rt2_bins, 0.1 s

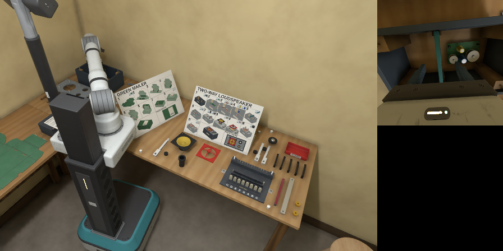R 634 442 897, -1 0 -100, -19 -98 0, 74. Base. Camera -832 -686 2012, 71 19 -68, 31 -95 5

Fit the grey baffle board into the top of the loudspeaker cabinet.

0 128 128 129 128 128 128 82 128 128 128
